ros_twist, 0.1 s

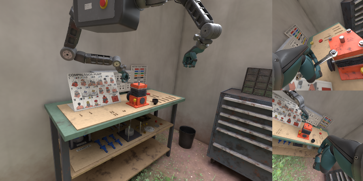R 294 -379 382, 0 1 -100, 65 76 0, 7, tips 17 31 106, 18 62 107, 7 44 74, -10 40 66. L 398 166 194, 4 -2 -100, -100 -8 -3, 2, tips 18 -34 106, 19 -57 107, 7 -45 62, -10 -43 55. Base. Camera -560 -549 425, 83 51 -24, 54 -84 6

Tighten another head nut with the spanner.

right_twist: {linear: {x: 0.000, y: 0.000, z: 0.000}, angular: {x: 0.00, y: 0.00, z: 0.00}}
right_gripper: {position: 0.006}
right_thumb: {thumb_x: 0.000, thumb_y: 0.000, thumb_z: 0.000}
right_index: {index_x: 0.000, index_y: 0.000, index_z: 0.000}
right_middle: {middle_x: 0.000, middle_y: 0.000, middle_z: 0.000}
right_ring: {ring_x: 0.000, ring_y: 0.000, ring_z: 0.000}
left_twist: {linear: {x: 0.026, y: 0.001, z: -0.001}, angular: {x: 0.01, y: 0.01, z: -0.40}}
left_gripper: {position: 0.000}
left_thumb: {thumb_x: 0.000, thumb_y: 0.000, thumb_z: 0.000}
left_index: {index_x: 0.000, index_y: 0.000, index_z: 0.000}
left_middle: {middle_x: 0.000, middle_y: 0.000, middle_z: 0.000}
left_ring: {ring_x: 0.000, ring_y: 0.000, ring_z: 0.000}
cmd_vel: {linear: {x: 0.000, y: 0.000}, angular: {z: 0.00}}
